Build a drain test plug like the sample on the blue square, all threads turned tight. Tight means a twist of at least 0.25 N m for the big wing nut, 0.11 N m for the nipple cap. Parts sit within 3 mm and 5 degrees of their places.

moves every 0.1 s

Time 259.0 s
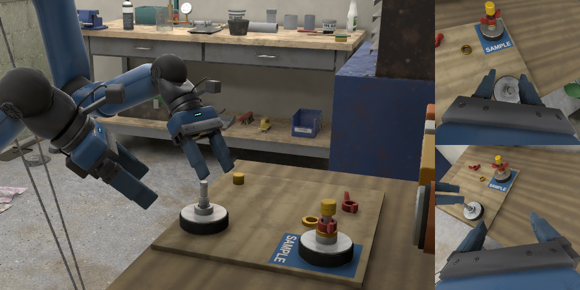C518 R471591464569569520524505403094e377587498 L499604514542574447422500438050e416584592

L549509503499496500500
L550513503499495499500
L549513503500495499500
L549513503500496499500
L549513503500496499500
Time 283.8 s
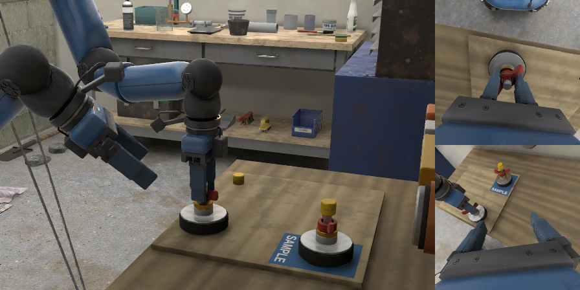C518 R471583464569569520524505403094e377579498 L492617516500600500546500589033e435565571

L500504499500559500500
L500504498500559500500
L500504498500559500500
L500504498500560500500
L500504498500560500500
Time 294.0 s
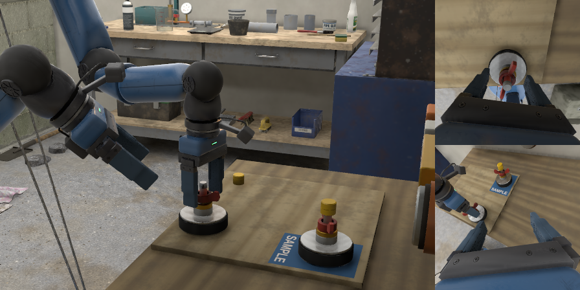C518 R472583464569569520524505403094e377579498 L492618515500600500444500417082e435565571

L500500501
hold
L500500500500497500500
L500500500500484500500
L500499500500468500500
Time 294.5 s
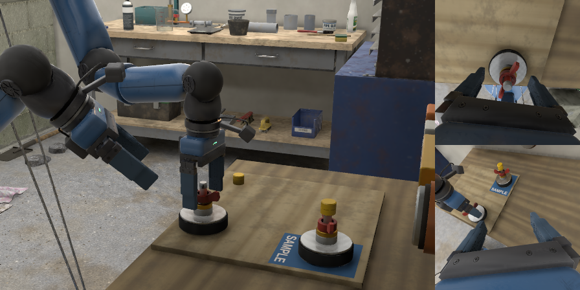C518 R472583464569569520524505403094e377579498 L492618515500600500453500412094e434565571

L500499500500454500500
L500500500500446500500
L500500500500442500500
L500500500500441500500
L500499500500441500500
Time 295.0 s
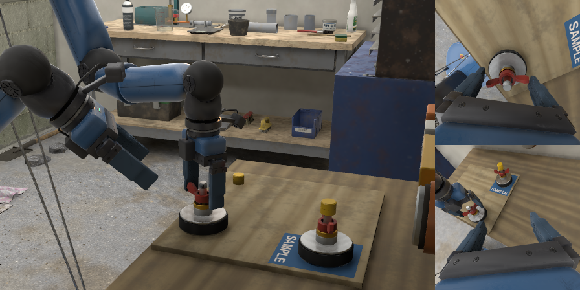C518 R472583464569569520524505403094e377579498 L492618515500600500558500419094e435565571

L499499500500441500500
L499500500500442500500
L500500500500442500500
L500500500500441500500
L500499500500441500500
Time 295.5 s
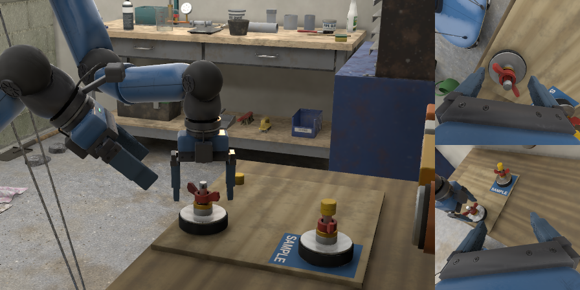C518 R472583464569569520524505403094e377579498 L492618515500600500599500517094e434565571

L500500500500442500500
L500500500500442500500
L500499500500441500500
L500499500500441500500
L500500500500441500500
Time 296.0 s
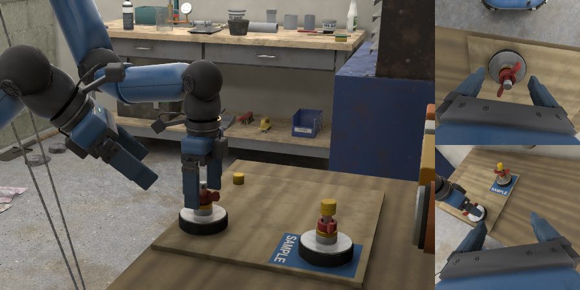C518 R472583464569569520524505403094e377579498 L492618515500600500529500596094e434565571

L500500500500441500500
L500499500500441500500
L500499501500441500500
L500500501500442500500
L499500500500442500500
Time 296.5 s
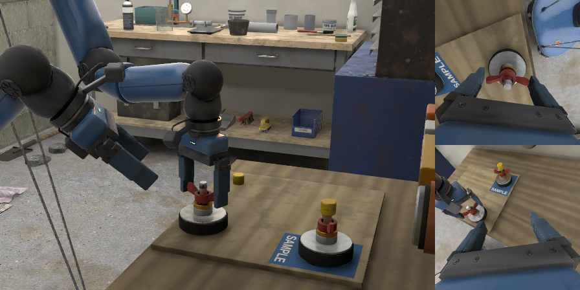C518 R472583464569569520524505403094e377579498 L492618516500600500427500568094e435565571

L499500500499441500500
L500500500500441500500
L500500500500441500500
L500499500500443500460
L500499500500450500460
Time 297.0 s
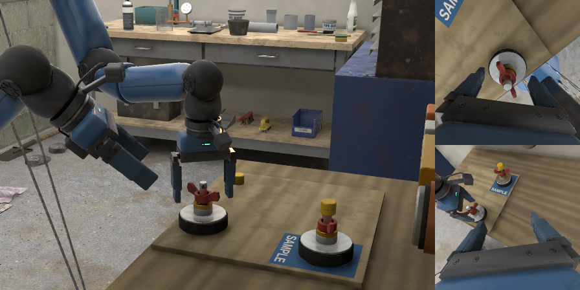C518 R472583464569569520524505403094e377579498 L492618516500600500406500466094e435565571

L500499500500460500460
L500500500500477500500
L500500500500493500460
L500500500500499500460
L500500500500500500460
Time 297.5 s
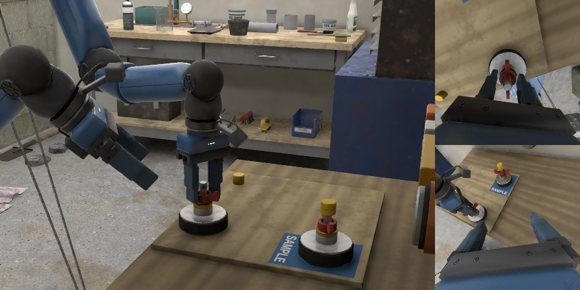C518 R472583464569569520524505403094e377579498 L492618515500600500419500441035e435565571

L500500500500500500460
L500499500500500499490
L500499500500501499490
L500500500500503500490
L500502500500516500500
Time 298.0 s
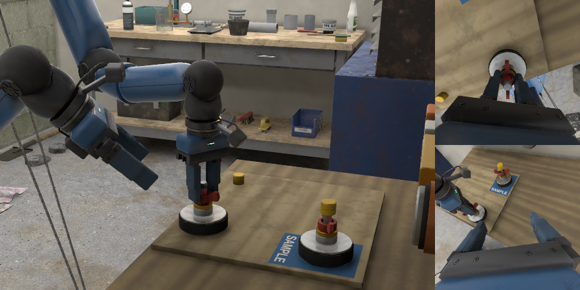C518 R472583464569569520524505403094e377579498 L492618515500600500417500445032e435565571

L500503501500532500500
L500503501500546500500
L500503501500555500500
L500503501500559500500
L500503501500559500500
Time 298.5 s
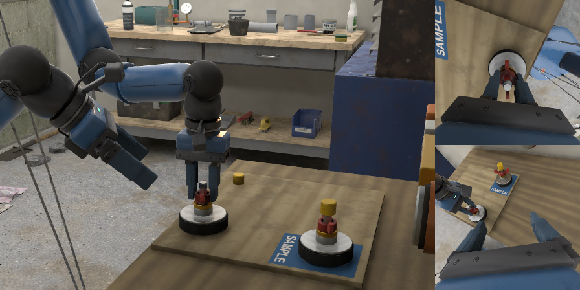C518 R471583464569569520524505403094e377579498 L492618515500600500406500535032e435565571

L500503501500559500500
L500503501500559500500
L500503500500559500500
L500503500500560500500
L500503500500560500500
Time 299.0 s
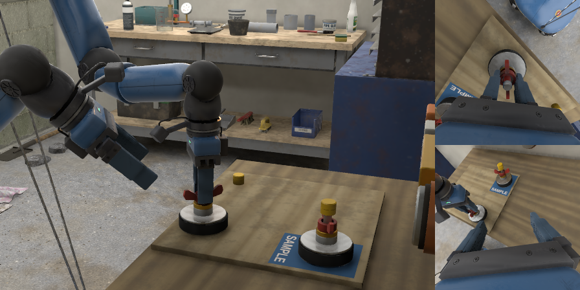C518 R471583464569569520524505403094e377579498 L492618515500600500479500598032e435564571

L500503501500559500500
L500503501500559500500
L500503500500560500500
L500503500500560500500
L500503500500560500500
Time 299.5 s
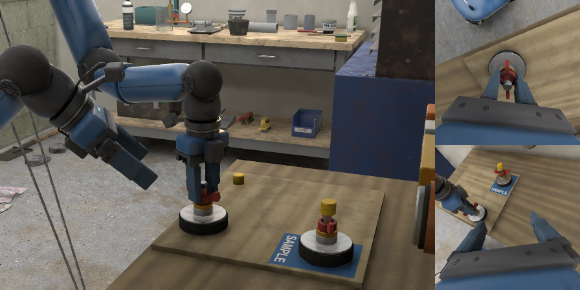C518 R471583464569569520524505403094e377579498 L492618515500600500585500553032e434565571

L500503500500559500500
L500503500500559500500
L500503500500560501500
L500503500500560501500
L500503500500559500500
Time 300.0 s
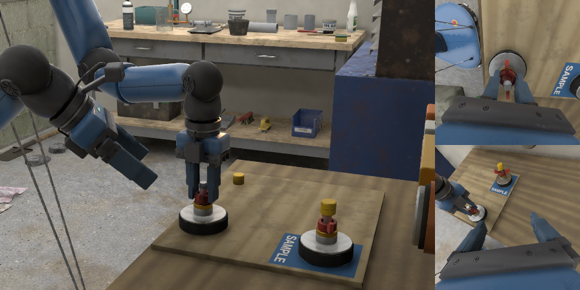C518 R471583464569569520524505403094e377579498 L492618515500600500590500457032e435565571

L500503500500559500500
L500503500500560500500
L500503500500560500500
L500503500500559500500
L500503500500558500500
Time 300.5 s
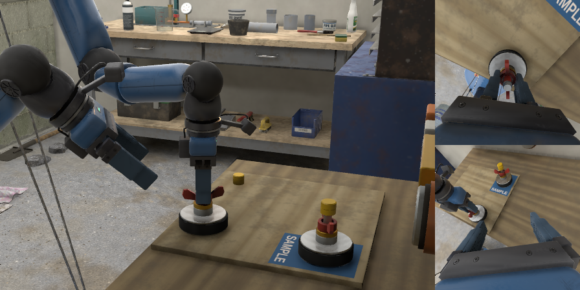C518 R471583464569569520524505403094e377579498 L492618515500600500490500400032e435565571

L500503500500551500500
L500503500500540500500
L500503501500523500500
L500503501500509500500
hold
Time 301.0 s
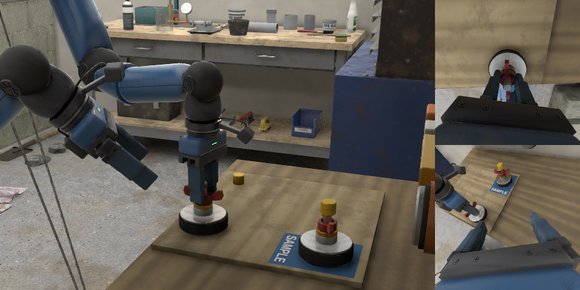C518 R471583464569569520524505403094e377579498 L492618515500600500444500417032e435565571

hold
L500502500500500500540
L500500500500500500540
L499500501500500500540
L499500501500500500540
L500500500500500500540
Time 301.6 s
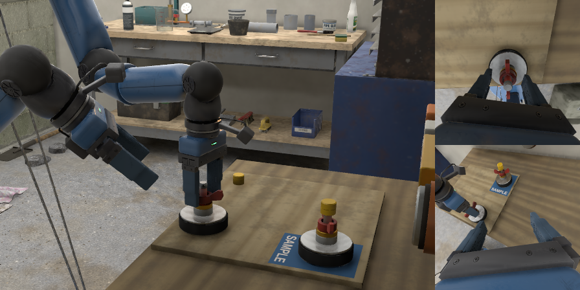C518 R472583464569569520524505403094e377579498 L492618516500600500444500417071e434565571

L500499500500500500529
L500499500
hold
hold
L500500500500497500500
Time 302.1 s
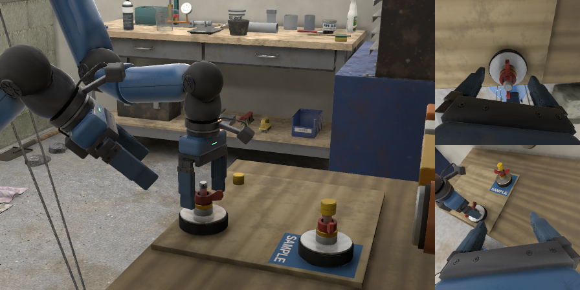C518 R472583464569569520524505403094e377579498 L492618516500600500444500417094e434565571

L500500500500484500500
L500500500500468500500
L500500500500454500500
L500499500500446500500
L499499500500442500500
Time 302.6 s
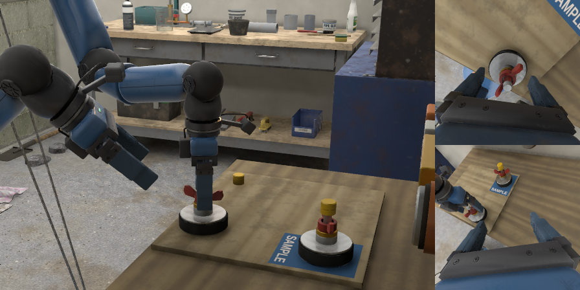C518 R472583464569569520524505403094e377579498 L492618515500600500517500401094e434565571

L499500500500441500500
L500500500500441500500
L500500500500441500500
L500499500500441500500
L500499500500441500500
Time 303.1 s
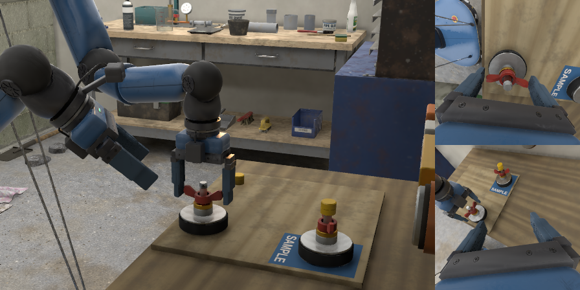C518 R472583464569569520524505403094e377579498 L492618515500600500592500462094e434565571

L500500500500441500500
L500500500500442501500
L500500500500442501500
L500499500500441500500
L500499500500441500500
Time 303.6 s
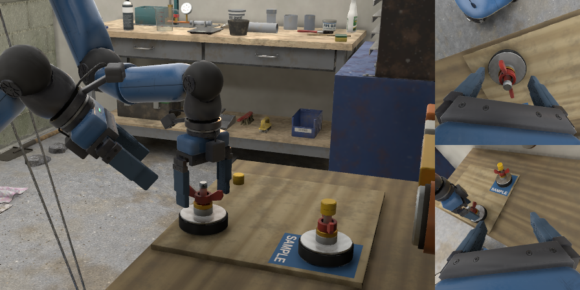C518 R472583464569569520524505403094e377579498 L492618515500600500567500574094e435565571

L499500501500441500500
L500500501500441500500
L500500500500441500500
L500499500500441500500
L500499500500441500500
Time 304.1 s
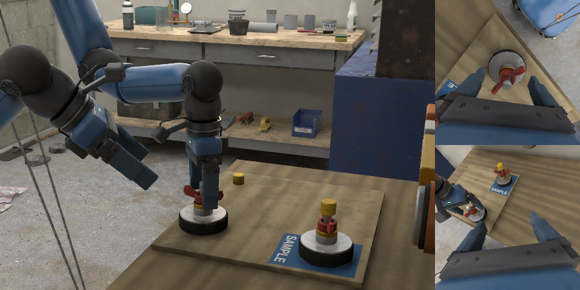C518 R472583464569569520524505403094e377579498 L492618516500600500463500593094e434565571

L500500500500442500500
L500500500500442500500
L500500500500441500500
L500499500500441500500
L500499500500441500500
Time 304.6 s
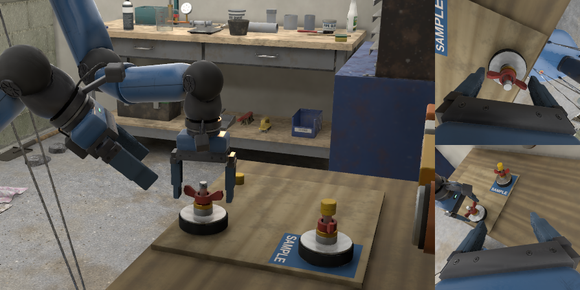C518 R472583464569569520524505403094e377579498 L492618515500600500400500508094e435565571

L500500500500443500460
L499500500500450500460
L499500500500460500460
L500500500500477500500
hold
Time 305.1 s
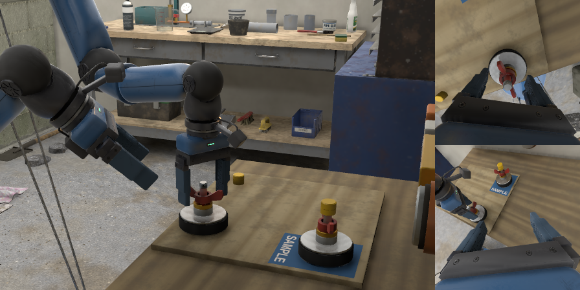C518 R472583464569569520524505403094e377579498 L492618515500600500419500441071e435565571

L500499500500499500460
L500499500500500500460
L500500500500500500460
L500500500500500500465
hold
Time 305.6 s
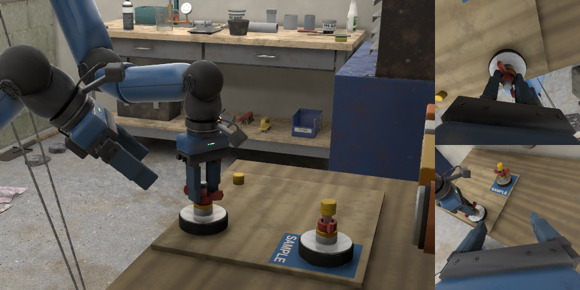C518 R471583464569569520524505403094e377579498 L492618515500600500419500441033e435565571

L500500500500503500500
L500502500500516500500
L500504500500532500500
L500504500500546500500
L500504500500555500500
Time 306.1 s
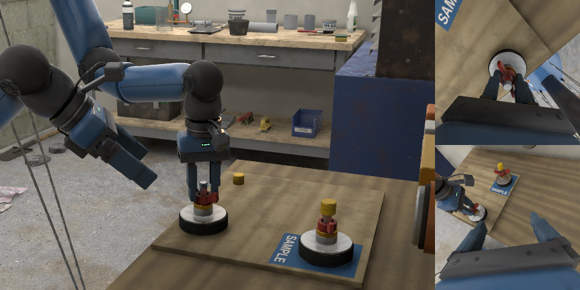C518 R471583464569569520524505403094e377579498 L492618515500600500400500491033e435564570

L500504500500559500500
L500504501500560500500
L500504501500560500500
L500504500500559500500
L500504500500559500500
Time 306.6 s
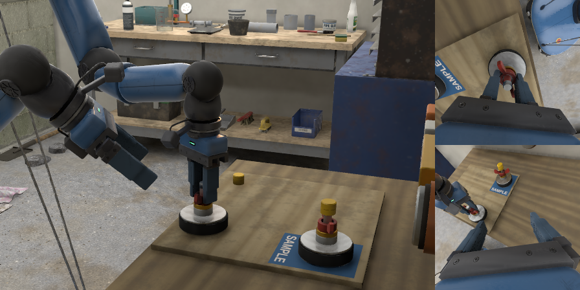C518 R471583464569569520524505403094e377579498 L492618515500600500447500585033e435564570

L500504500500560500500
L500504500500560500500
L500504500500559500500
L500504501500559500500
L500504501500560500500
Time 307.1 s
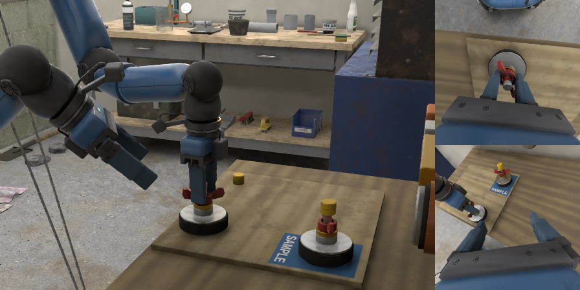C518 R471583464569569520524505403094e377579498 L492618515500600500553500585033e435565571

L500504500500560500500
L500504500500559500500
L500504500500560500500
L500504501500560500500
L500504501500559500500
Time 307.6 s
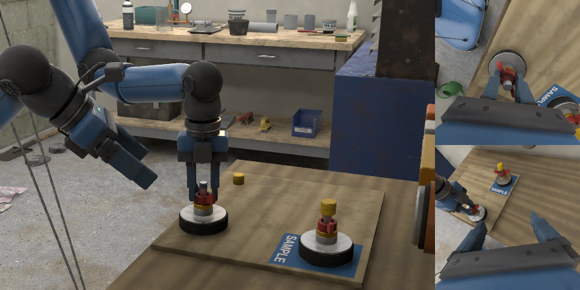C518 R471583464569569520524505403094e377579498 L492618515500600500600500500033e434565571

L500504501501559500500
L500504501501560500500
L500504500500560500500
L500504500500559500500
L500504500500559500500
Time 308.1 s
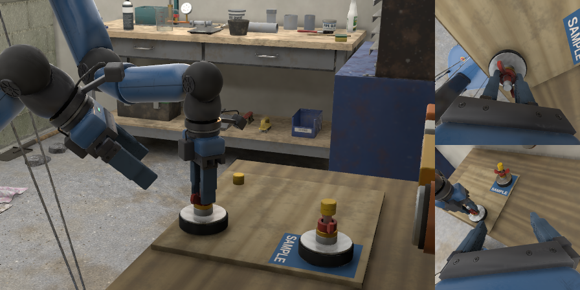C518 R471583464569569520524505403094e377579498 L492618515500600500545500410033e435565571

L500504501500560500500
L500504501500558500500
L500504501500551500500
L500504501500541500500
L500504500500524500500
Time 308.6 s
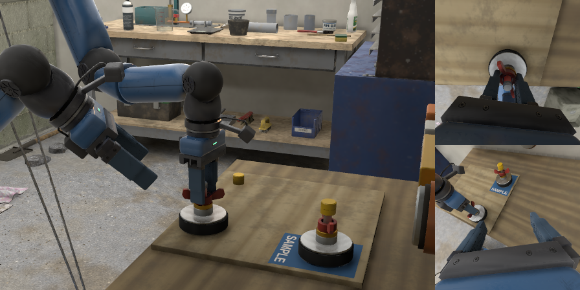C518 R471583464569569520524505403094e377579498 L492618515500600500451500413033e435565571

hold
hold
hold
L500502501500500500540
L500500501500500500540
L500499501500500500540
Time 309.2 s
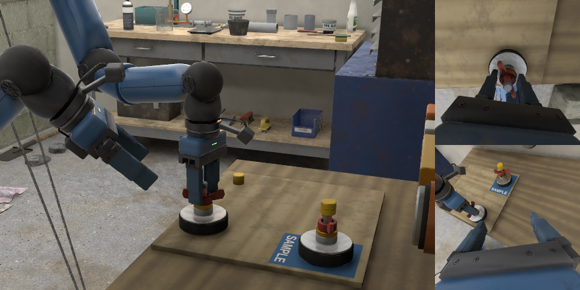C518 R472583464569569520524505403094e377579498 L492618515500600500445500417050e434565571

L500499500500500500540
L499499500500500500537
hold
hold
L500500500500498500500
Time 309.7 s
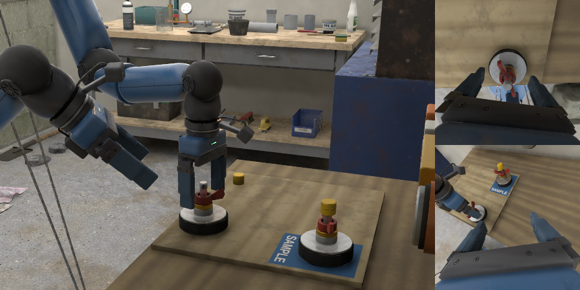C518 R471583464569569520524505403094e377579498 L492618516500600500445500417094e434565571

L500500500500485500500
L500500500500470500500
L500500500500457500500
L500500500500448500500
L500500500500445500500
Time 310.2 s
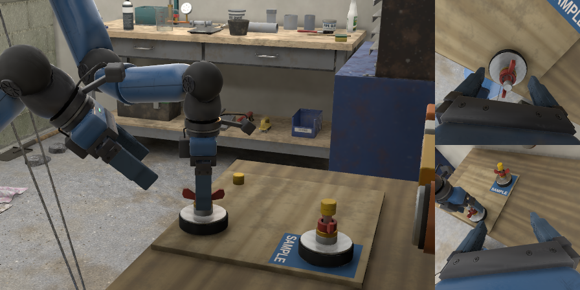C518 R472583464569569520524505403094e377579498 L492618515500600500514500401094e434565571

L500500500500444500500
L500500500500444500500
L500500500500445500500
L500499500500445500500
L500499500500444500500
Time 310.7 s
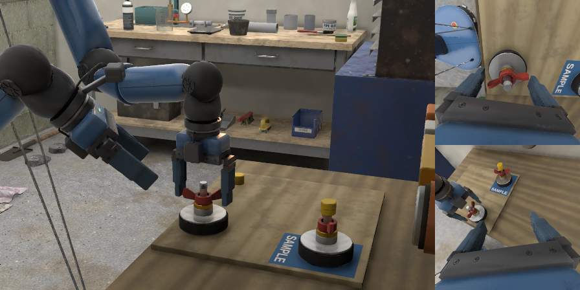C518 R472583464569569520524505403094e377579498 L492618515500600500593500463094e434565571

L500500500500444500500
L499500500500444500500
L500500500500445500500
L500500500500446501460
L500500501500452500460
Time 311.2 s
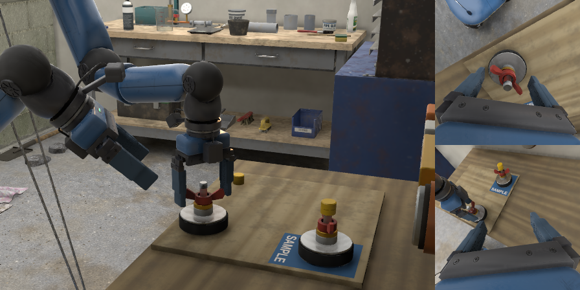C518 R472583464569569520524505403094e377579498 L492618515500600500579500561094e435565571

L500500501500462500460
L499500500500479500460
L500499500500493500460
L500500500500499500460
L500500500500500500460
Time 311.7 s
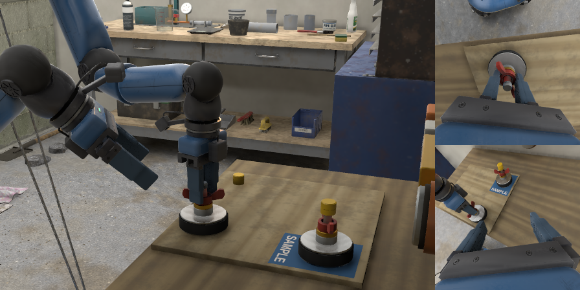C518 R471583464569569520524505403094e377579498 L492618515500600500560500580033e434565571

L500500500500500500467
L500500500500503500500
L500503500500514500500
L500505500500526500500
L500506500500537500500
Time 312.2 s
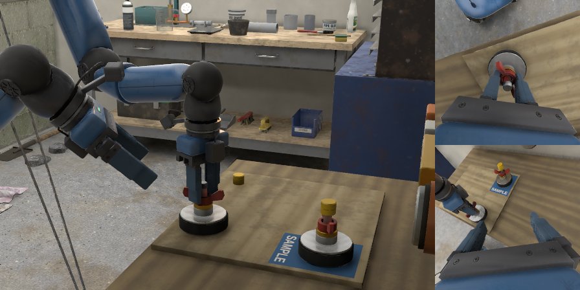C518 R471583464569569520524505403094e377579498 L492618515500600500579500561033e435565571

L500507500500545500500
L500508500500549500500
L500509500500549501500
L499508500501549501500
L499507501500549500500
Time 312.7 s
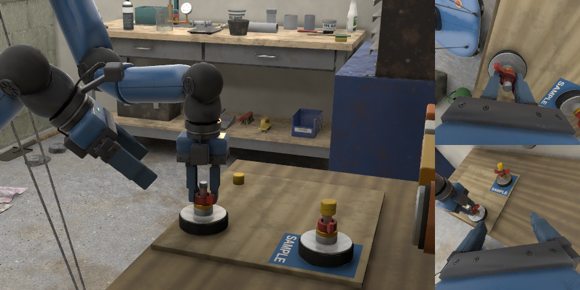C518 R471583464569569520524505403094e377579498 L492619515500600500597500476033e435564571

L499507501500550500500
L499507501500548500500
L499507500500542500500
L499507500501534500500
L499507500500520500500
